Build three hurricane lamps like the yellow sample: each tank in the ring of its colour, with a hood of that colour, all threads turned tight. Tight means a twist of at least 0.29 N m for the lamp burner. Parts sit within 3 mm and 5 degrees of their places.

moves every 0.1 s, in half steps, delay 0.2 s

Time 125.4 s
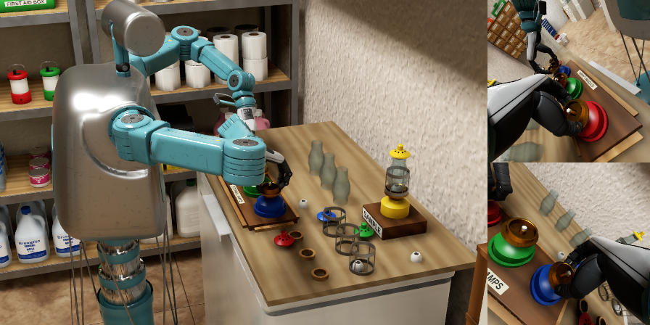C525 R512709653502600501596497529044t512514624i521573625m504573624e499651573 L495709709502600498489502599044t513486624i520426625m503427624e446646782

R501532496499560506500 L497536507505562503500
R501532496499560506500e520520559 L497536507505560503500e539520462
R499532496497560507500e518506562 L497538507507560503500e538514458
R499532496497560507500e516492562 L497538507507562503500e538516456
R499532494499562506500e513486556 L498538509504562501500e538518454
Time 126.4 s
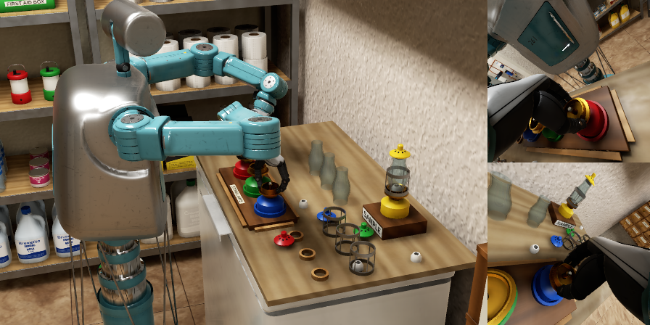C525 R513709653503600500586497449043t508515623i522572625m505574624e506648597 L495709709500600498578502563043t521485624i518425625m503429624e461651765

hold
hold
R500514498t509532493i498479494e500492498 L503516504t497469493i502522495
R502500500t507523496i499485496m500493499e498470500 L505498497t497478496i501516497m501505499
R502496500t501508499i500495499m500498499e498468498 L505494495t499493499i501506499m500502500
R502496500t498500500i501500500m500501500e498478498 L503494495t502501500i499500500m499500500
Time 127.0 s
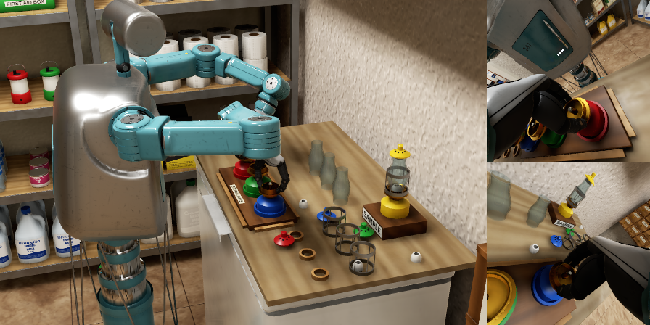C525 R513709653502600499586498449044t509514624i522573625m504573624e506645598 L495709709499600499582501557043t521485624i519425626m503428624e463651762

R500496500t498499500i500501500m500502500e498486500 L500496498t502501500i499498500m500500499
Rt498498500i500502500m500502500 Lt501501500i499497500m500499499
Rt499499500i500503500m500502500 Lt500502500i499497500m500498500
R500498500t501496500i500507500m500505500 L500498500t499505500i500495500m500493501
R501478504500498500500t504493500i499512500m500511501e496468501 L500480502500496500500t497509500i501490500m501487501
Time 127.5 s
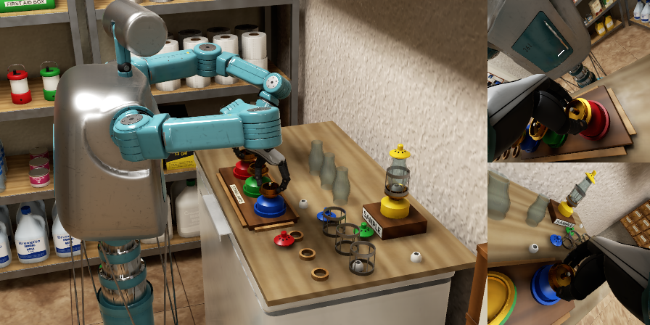C525 R513708653500600500585499448048t508512624i522574625m504576624e506642598 L495708709500600500583500556048t521487625i518423626m503427624e464650762

R498458509500490500500t506500501i499505500m500505501e490440502 L499462506500490500500t496507500i502490500m501487501
R493458518500478500500t505497501i499506500m500507501e490444500 L495458513500478500500t496504500i502494500
R491470524500468502500t504499500i500503500m500503500e493470497 L492468520500468500500t497500500i502498500
R491480528500462502500i500504500e493484495 L493476524500462500500
R491488528500462500500t501499500e496486493 L493482524500460500500t498499500m501499500
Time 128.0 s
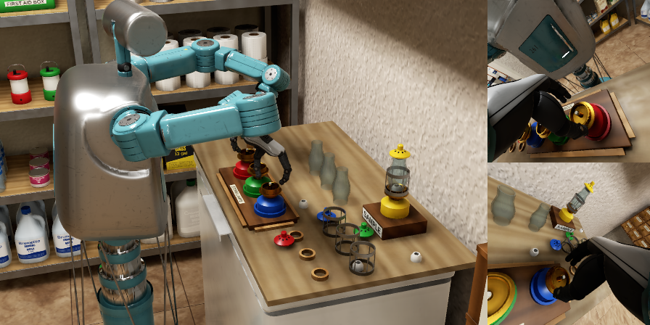C525 R512700655501600500590499457062t513508625i521585626m504585625e504632598 L495700711500600500576500565068t517496625i520412626m503413625e460646767

R491492528500462500500 L493484524500462500500
R489496529500460500500 L493486524500462500500
R492496530500460500500 L493488524500462500500
R492498530500462500500 L493488524500462502500
R489500529500462500500 L493488524498462500500e458488535
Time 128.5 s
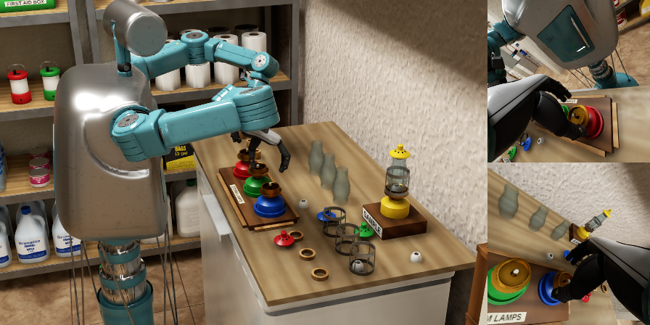C525 R510697663500600500600500492066t515506624i521587626m504587625e503630597 L493695717500600500549499587068t515495625i521412626m504412625e450643778

R489500529502460500500 L493490524498462500500
R491500528502460502500 L491490524500462500500
R491500528500462502500e498500492 L491490524500462500500
R491502528500462500500e499498494 L493490524500462500500
R490502531500462500500 L493490524500462500500
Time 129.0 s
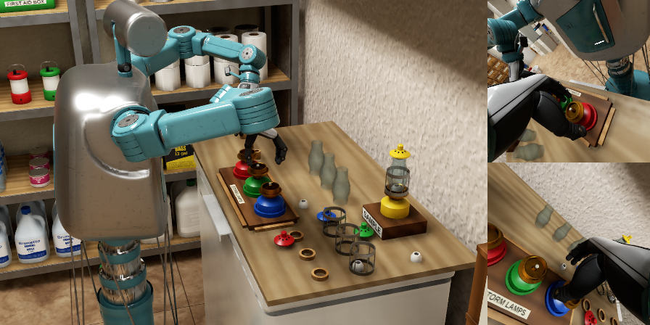C525 R508697670500600500597500524066t515506624i521587626m504587625e503631595 L491693722500600500519500598068t515495625i521412626m504412625e441641785

R491502528500462500500 L493490524500462500500
R491504528502462500500 L493490524500462500500
R491506526502464500500 L493492524500462500500
R493508524500468500500 L493492524500462500500e456492517
R493508518500476502500 L493492524500462500500e456490513
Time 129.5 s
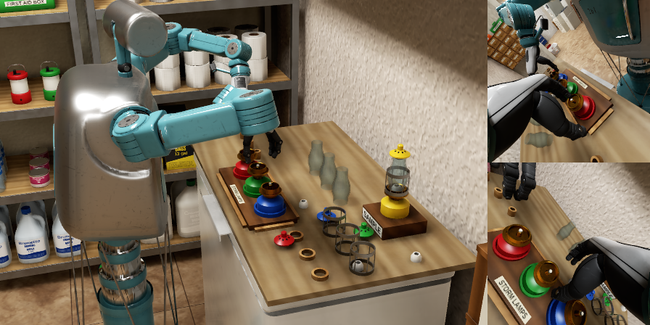C525 R505697677501600500583500555066t515506624i521587626m504587625e503631595 L489690729500600500484500599068t515495625i521412626m504412625e429640792

R496508511500484502500 L492492522500462500500e456490513
R497508505500492500500 L492492522500462500500
R498506502500496500500 L493492524500462500500
L491492524500462500500
L491492524500462500500
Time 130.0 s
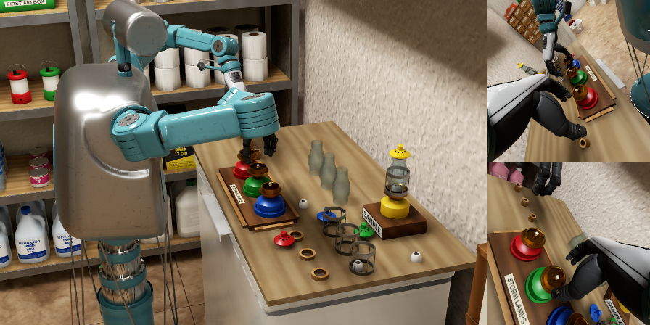C525 R504699681500600500571500571066t515506624i521587626m504587625e504633595 L487687735500600500451500587068t515495625i521412626m504412625e417638796

L493492524500462500500
L493492524500462500500
L493492524500462500500
L492492522500462500500
L492492522500460500500
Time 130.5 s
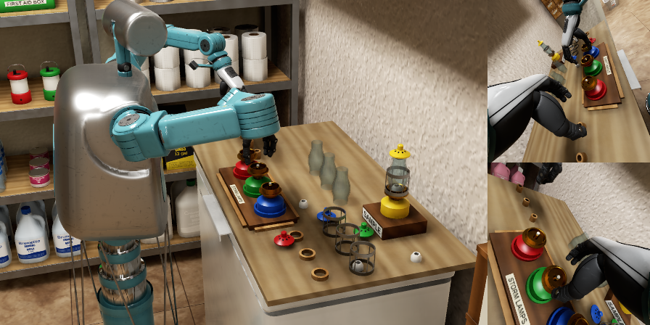C525 R504700682500600500570500571066t515506624i521587626m504587625e504633595 L484685741500600500424500565068t515495625i521412626m504412625e407639798

L493494524500460500500
L493494524500462500500
L493494524500462502500
L493492524500462502500
L492494522500462500500
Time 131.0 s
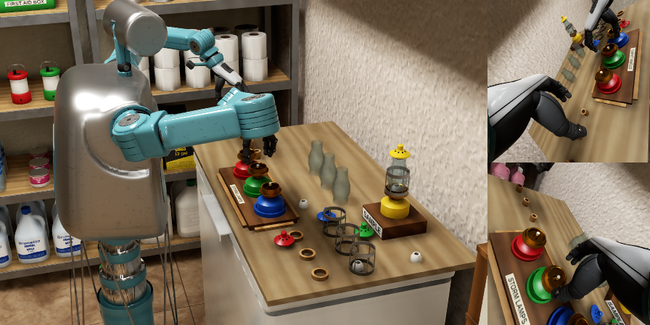C525 R504700682500600500570500571066t515506624i521587626m504587625e504633595 L482683747500600500406500535068t515495625i521412626m504412625e401641798

L492494522502462500500e490494500
L493496524502462500500e492492500
L492496522500464500500
L494500520500468500500
R500500502 L495500513500476500500
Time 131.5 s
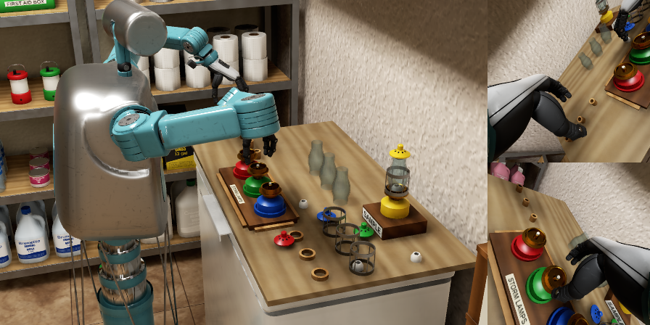C525 R504699682500600500570500571066t515506624i521587626m504587625e504633595 L480682754500600500400500497068t515495625i521412626m504412625e397640798

L498502509500486500500
L499504504500492500500
hold
hold
L500502500
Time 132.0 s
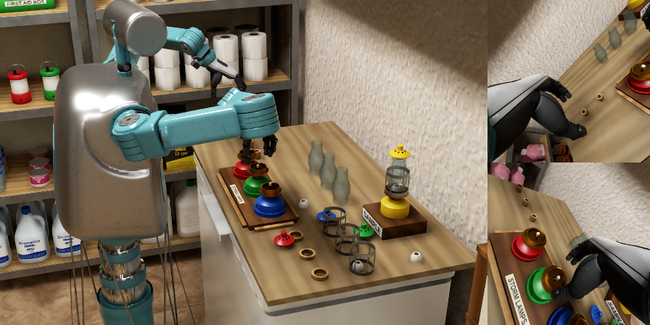C525 R504700682500600500570500571066t515506624i521587626m504587625e504633595 L479682757500600500402500481068t515495625i521412626m504412625e397640798

hold
hold
hold
R500500498500460500500t501501500
R498502498500418500500t501508500i500496500m500497500e487492456 Le500500500
R499500496500408500500t500503500i500497500
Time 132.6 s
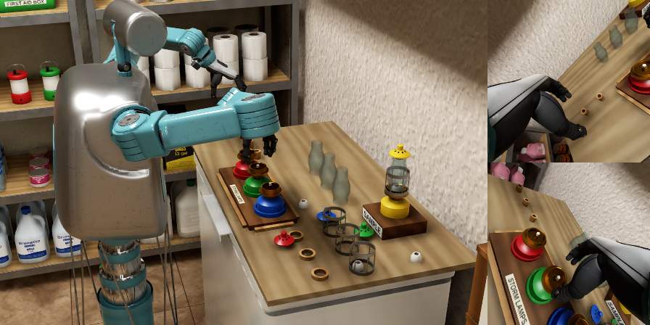C525 R503700682500600499563501578066t515506624i521587626m504587625e503634593 L479682757500600500402500481068t515495625i521412626m504412625e398640798

R500498498502418500500t500509500i500494500m500496500
R500498502502426502500t500499500i500499500m500499500
R502500502502426500500t500498500e511560494
R502500500500422500500i500502500e517590503 L500500500
R499502496500416500500
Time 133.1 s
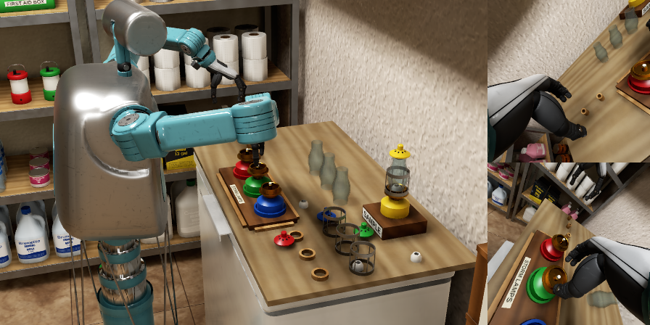C525 R503699682500600500501500600056t515512625i521583626m504584625e502634588 L479682757500600500402500481068t515495625i521412626m504412625e397640798

R500500498500404500500
R500498500500396500500
R500500498500392500500
R500502498500392500500e507510596
R500502500498392498500
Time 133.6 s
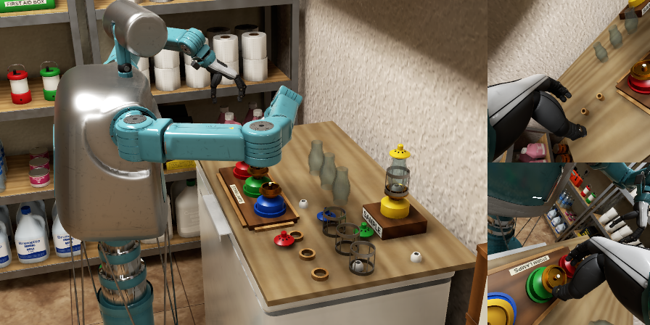C525 R503699681500600500427500568060t515509625i521584626m504584625e506651596 L479682757500600500402500481068t515495625i521412626m504412625e398641798

R500506500498408498500t500501500e496488591
R500518500498448498500t500506500i500497500m500498500
R502526500t500501500i499500500m499500500
R502530498t500505500i500497500m500498500
R502526500t500502500i500497500m500496500
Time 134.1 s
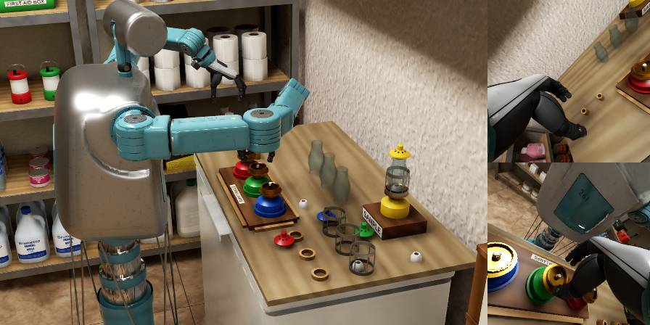C525 R503703681499600500400499503056t515512625i521583626m504583625e506653618 L479682757500600500402500481068t515495625i521412626m504412625e398641798

R500518500t500504500i500495500m500495500
R500512500t500504500i500495500m500495500
Rt500499500i500495500m500495500
R500506500i500494500m500495500
R500512500t500502500i500498500m500499500
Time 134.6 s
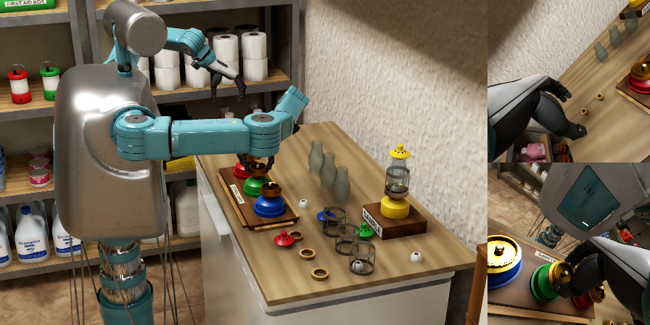C525 R504707681500600500400500503047t515515625i521577626m504578625e506655618 L479682757500600500402500481068t515495625i521412626m504412625e398641798

R500516500500516500500t501517497i500492498m500497499
R502516502500554498500t502530494i499485497m500494499e504504450
R502516502500588498500t503535490i499481495m500491498e504500418
R502514502500602498500t502534491i499480495e499498404
R502516502500604498500i499478495m500490499e494492407
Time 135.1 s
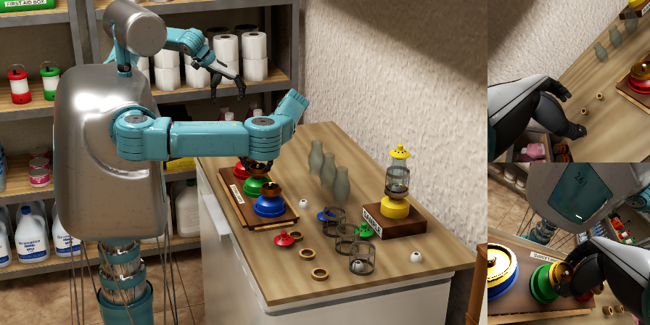C525 R503707681500600500407500536044t516516624i521576625m504576624e507655609 L479682757500600500402500481068t515495625i521412626m504412625e398641798

R502516502498606500500e489482414
R502516502498602500500e488472431
R502516502500592500500e489456453
R502516500500582500500e490446471
R502516500498576500500e493460485
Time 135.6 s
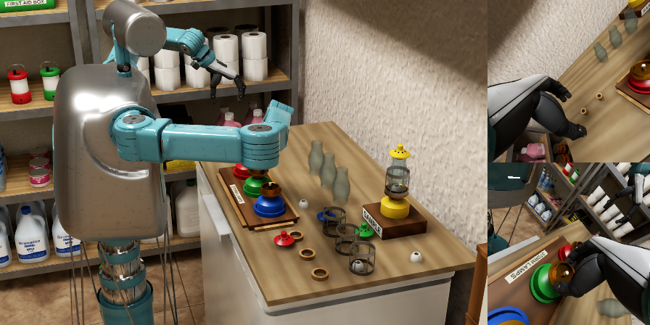C525 R503707681500600500463500593044t516516624i521576625m504575624e505651592 L479682757500600500402500481068t515495625i521412626m504412625e397641798

R500516500496574501500e498500492
R500516500496572501500e502540500
R502516500498580502500e506552509
R504516499498592502500
R504516501498600502500
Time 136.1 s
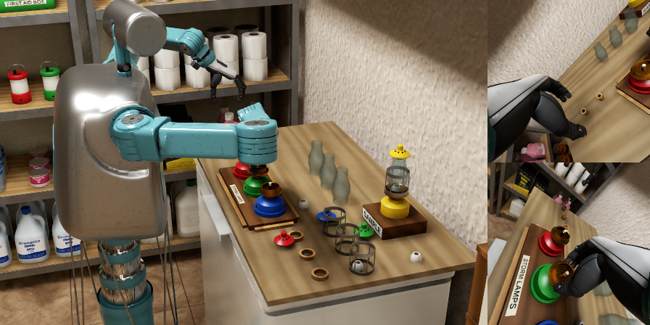C525 R503707682501600500529500596044t515516624i521575626m504575624e504646587 L479682757500600500402500481068t515495625i521412626m504412625e397641798

R504516501498604500500
R502516500498606500500e513512597
R504516499498606502500e507504605
R504516499498606502500e499496608
R502516500498606502500e493472606
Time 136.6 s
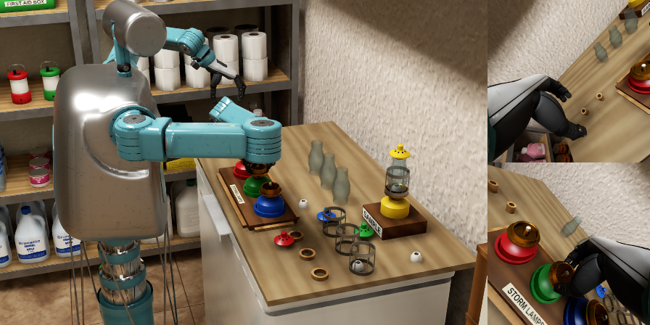C525 R504708682501600501596499528044t515516624i521575626m504575624e507651607 L479682757500600500402500481068t515495625i521412626m504412625e398641798

R502514498498580502500e489464580
R502514498498540502500e493480538
hold
hold
hold
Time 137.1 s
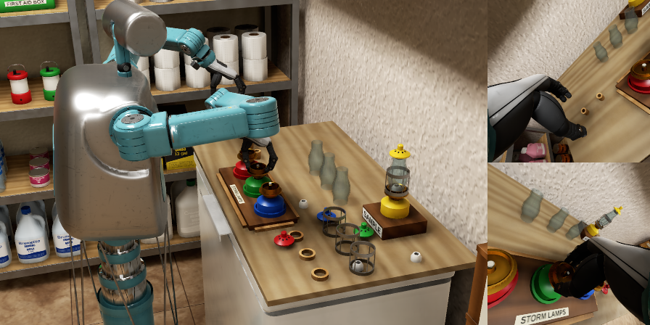C525 R504708682501600500596499474044t514516624i521575626m504575624e506645622 L479682757500600500402500481068t515495625i521412626m504412625e398641798

R502504500t502524495i500485497m501493499
R502496500t501507499i500495499m500498499e498484500
R502494500t500499500i500501500m500501500e498474498
R500494500500494500500t500498500e497474496
R498496500500458500500t499498500i500502500m500501500e502478469
R498498500500420500500t500498500i500503500m500502500
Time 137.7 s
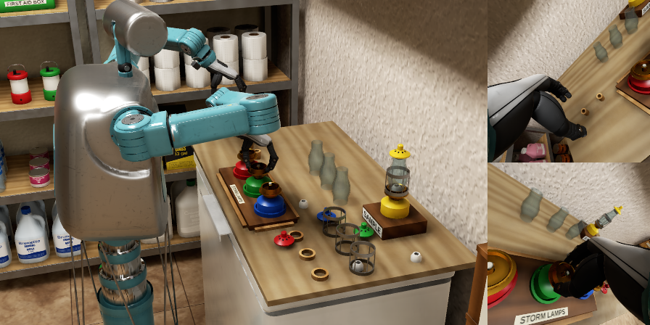C525 R504707682500600500597500474047t515515624i521576626m504576624e505641622 L479682757500600500402500481068t515495625i521412626m504412625e397641798

R500500500500400500500t500494500i500506500m500507500
R498500498500398500500i500507500m500509501
R498500500500396502500t500496500m500506501
R498500500500396502500t500499500
R500500498502400502500m500499500e486494419
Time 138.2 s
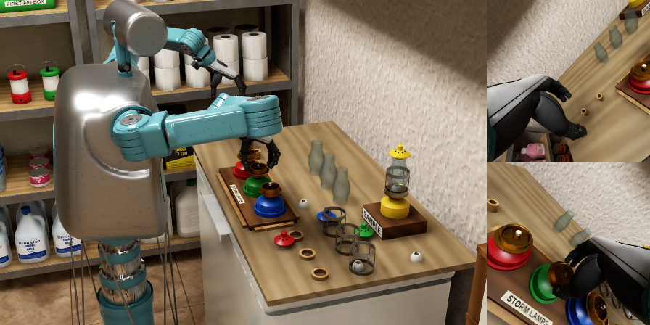C525 R504707682500600499588500547060t515509625i521583626m504584625e506639601 L479682757500600500402500481068t515495625i521412626m504412625e397641798

R500500498502404502500t500501500
R500500498500414502500
R500500500500424500500
R502500502502430500500
R502500502502428500500e506542499
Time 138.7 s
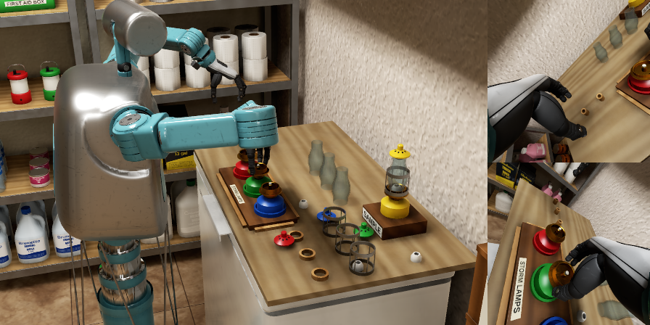C525 R503707681500600499529501596061t515509625i521585626m504584625e503637589 L479682757500600500402500481068t515495625i521412626m504412625e397641798

R500500500502426500500e511582502
R499502496500420502500e511586516
R499502496498410500500
R500500500500400500500
R498500500500396500500
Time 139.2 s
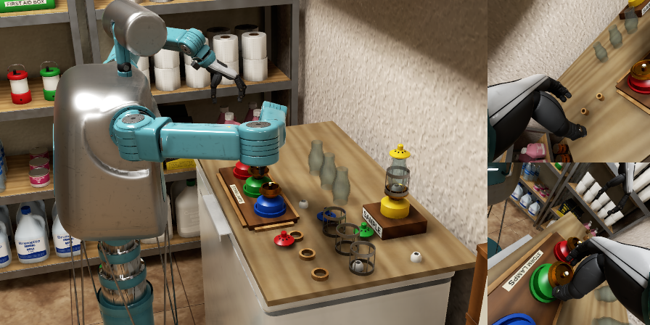C525 R503707681500600500457500590060t515509625i521585626m504584625e506652592 L479682757500600500402500481068t515495625i521412626m504412625e398641798

R500502500500396500500t500503500i500497500m500497500e507512595
R502502500500396498500t500504500i500496500m500495500
R502502498498404498500t500504500i500496500m500495500
R500502498498440498500t500504500i500495500m500495500
R500504500t500504500i500495500m500495500
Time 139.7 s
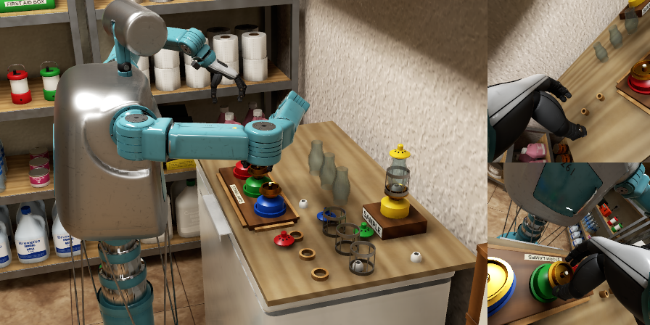C525 R503707681499600501402499520055t515512625i521582626m504581625e506656615 L479682757500600500402500481068t515495625i521412626m504412625e397640798

R502512500t500499500i500495500m500495500
R500518500498510498500i500494500m500495500e501500494
R500518500498546498500i500494500e504502458
R504518499497582496500i500494500m500496501e505504422
R506518499498602498500i500493500e501502404
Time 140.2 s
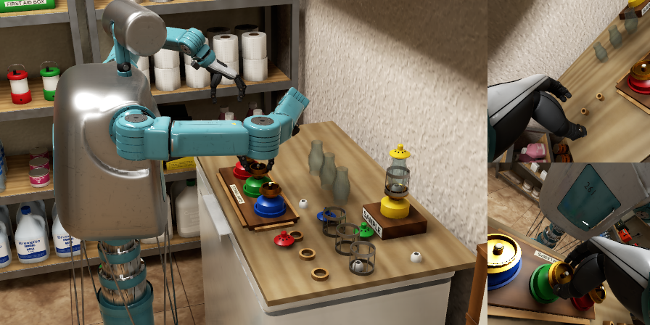C525 R503708681499600501400499509049t515511625i521574626m504575624e507656614 L479682757500600500402500481068t515495625i521412626m504412625e397640798

R506518499498606498500i500498500e495496403
R505518497498606498500i500498499m500496501e490486410
R505518497498604498500
R505518495498594498500
R505518495498584500500i500499500
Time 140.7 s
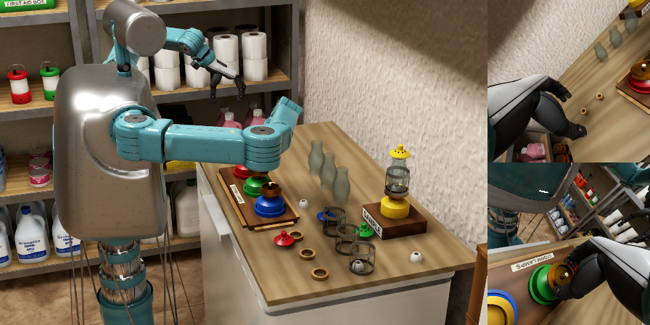C525 R503708682500600501437499578048t515510625i521572626m504574624e506654596 L479682757500600500402500481068t515495625i521412626m504412625e397641798

R503518493496578501500
R500518492496578501500e496498489
R500518492496578503500t501503500i500498500m500500501e499526494
R501518494496586503500t502516499i499490498m500496500
R501518494496594503500t503528495i499482495m500491498
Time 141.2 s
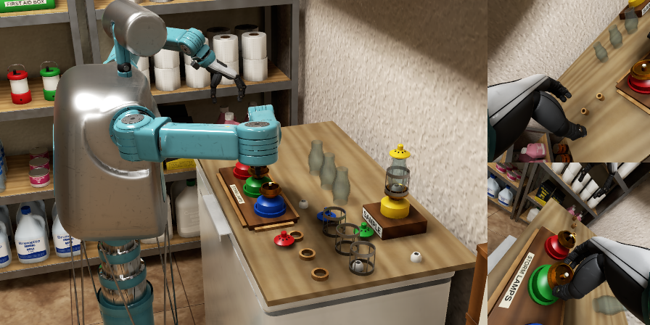C525 R503708682501600501515498599048t514510624i521573626m504574625e504649586 L479682757500600500402500481068t515495625i521412626m504412625e397641798

R499518496496600503500t503535492i499477493m500488497
R499518496498604502500
R500518498498606502500t503534492i499475493m501489498e513518595
R500518498496606503500e507516605
R498518498496604503500t504534491e501496608
